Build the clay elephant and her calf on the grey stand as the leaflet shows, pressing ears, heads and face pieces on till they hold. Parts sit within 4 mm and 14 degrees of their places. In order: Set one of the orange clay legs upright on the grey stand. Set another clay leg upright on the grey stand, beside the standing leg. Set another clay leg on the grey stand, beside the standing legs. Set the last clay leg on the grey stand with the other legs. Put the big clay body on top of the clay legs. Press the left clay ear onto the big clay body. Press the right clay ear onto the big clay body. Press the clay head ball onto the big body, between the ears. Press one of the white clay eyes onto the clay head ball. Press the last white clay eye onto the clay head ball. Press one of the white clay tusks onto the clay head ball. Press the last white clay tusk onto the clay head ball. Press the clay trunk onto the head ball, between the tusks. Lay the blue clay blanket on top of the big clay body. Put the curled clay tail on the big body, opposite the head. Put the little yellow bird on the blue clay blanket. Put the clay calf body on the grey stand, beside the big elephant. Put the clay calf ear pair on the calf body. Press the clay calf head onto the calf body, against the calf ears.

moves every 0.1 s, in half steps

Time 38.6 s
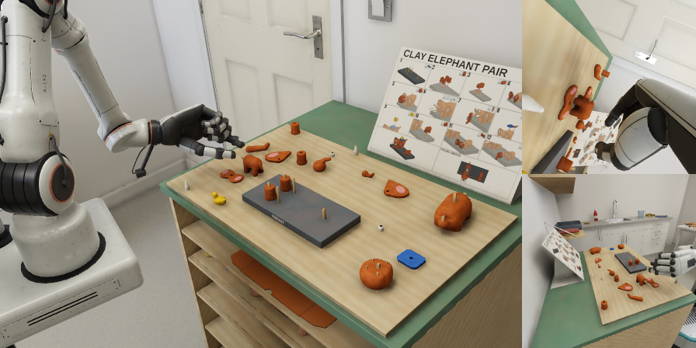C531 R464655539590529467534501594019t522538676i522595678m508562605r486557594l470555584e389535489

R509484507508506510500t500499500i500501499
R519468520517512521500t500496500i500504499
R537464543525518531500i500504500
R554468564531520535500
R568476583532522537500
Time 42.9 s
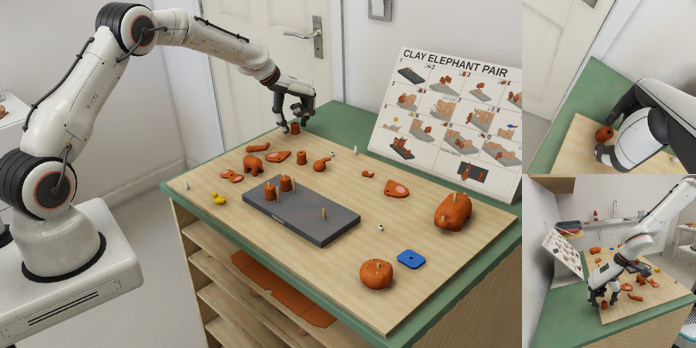C531 R507672601500600500587500550025t522534676i522599678m509562605r486557594l470555584e424562506

R501498497500502500500t500504500i500495500
hold
R499498498t500504500i500495500
Rt500504500i500495500
Ri500495500
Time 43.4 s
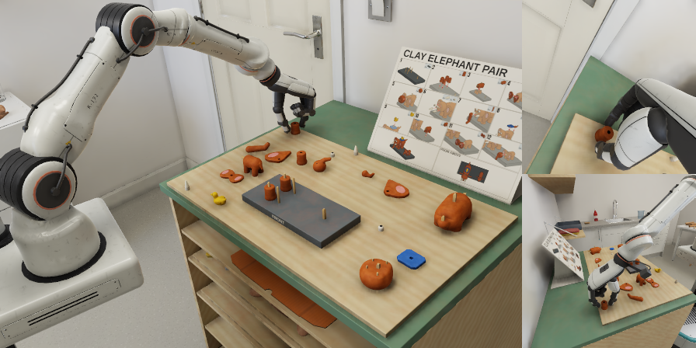C531 R507672601500600500587500549016t522540676i522592678m509562605r486557594l470555584e424563506

Rt500503500i500494500
Rt499504500i500494500
Ri500494500
Rt500504500i501494500
Rt501504499i501494498
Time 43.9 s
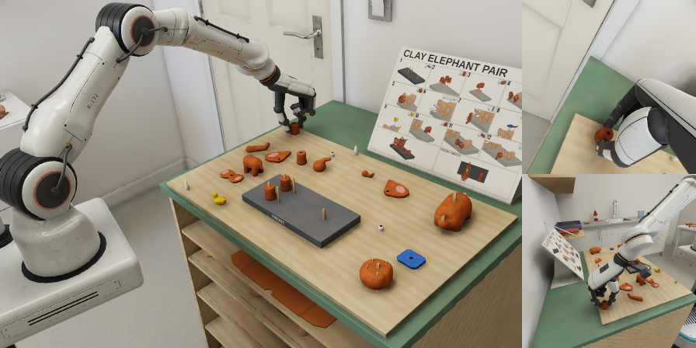C531 R507672601500600500587500549010t521543677i522586679m509562605r486557594l470555584e424563506

Rt502516495i503483494m500500496r500501497l500501497
Rt503527491i505473489m500499495r500500496l501501496
R499494498t503531489i505471488r500500496
R499480498499502498500i505470488m500500495r500500496l501501496
R498460494499506498500t503530490m500500495r500500496
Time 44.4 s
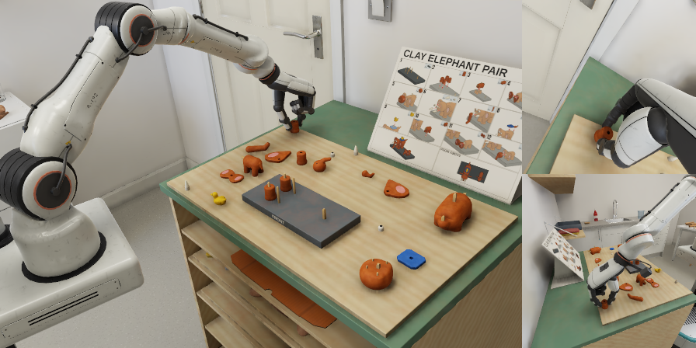C531 R507670601500600500588500548007t521545676i528584678m509562599r486557588l470557579e424562506

R498440484500518500500r500500496l501501497
R497426467500534500500t506529490i498470487m500500496r500501496l500501497
R495418444500550500500t509529490m500500496r500501496l500501497
R492420421498562501500
R492428406498568501500t511529490m500501496r499501496l500501497
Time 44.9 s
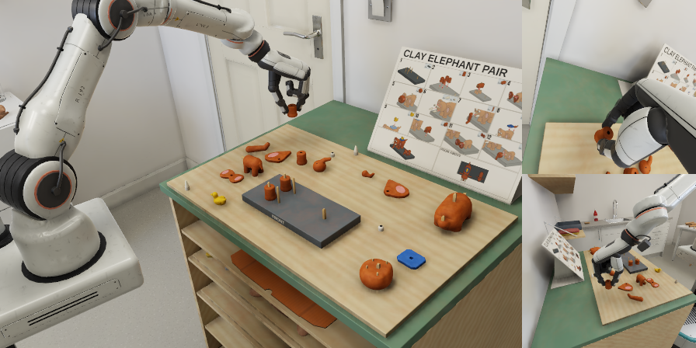C531 R506650587500600501600499508007t520545676i525584678m509561593r486558583l470558575e417552500

R492438400496572502500
R491450398496572502500
R492460400496572500500t504531489i502471488m500502498r500502499l500501499
R493468397494572502500
R492472395494572502500
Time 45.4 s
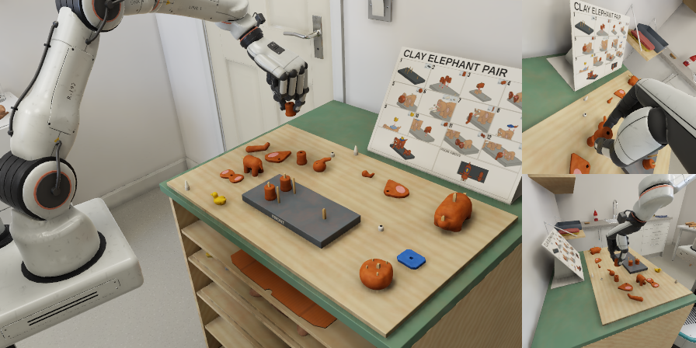C531 R504638560501600502583500444009t525544676i522584678m509564589r486560580l469560573e414546494

R491478393494572502500
R491482393496572502500r499501499
R493490393497572503500
R492496391497574503500
R492506391495574504500t501530489
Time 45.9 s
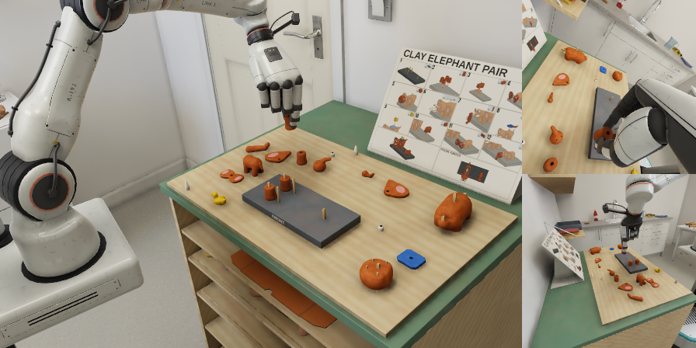C531 R503635532502600501529501404009t525544676i522584678m509564589r485561579l469560572e417545489

R491516392495572504500
R492532395497570503500
R492544406496564502500
R495556429496552502500
R495558457499538503500
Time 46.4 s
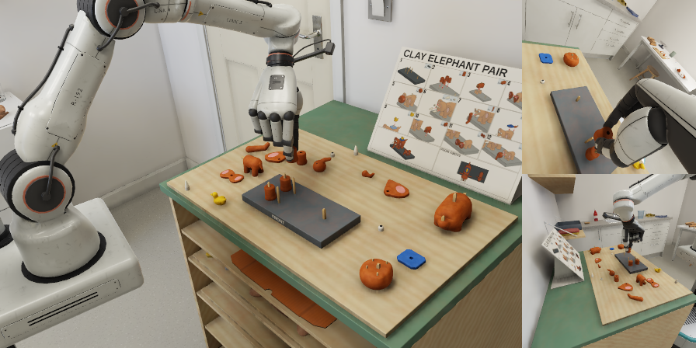C531 R501646509501600499473500404009t525544676i522584678m509564589r485561579l469560572e426547484

R497550477499522503500
R498536490498510501500t500530489
R497516497500504500500
R497504499
hold
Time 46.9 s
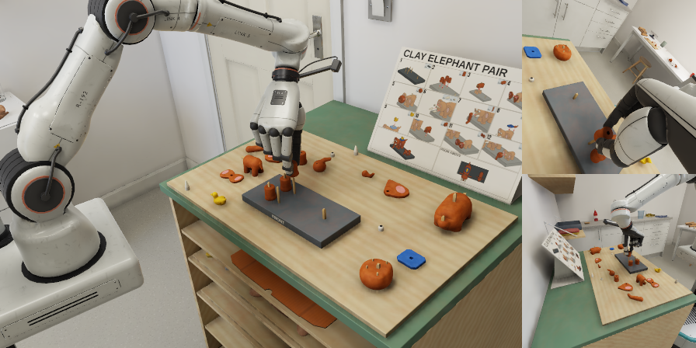C531 R501652507501600499465499406009t524544676i522584678m509564589r485561579l469560572e430550485

hold
hold
R499502498499500503500
R499508498500500504500
R499510498500500506500
R499510498t500530490
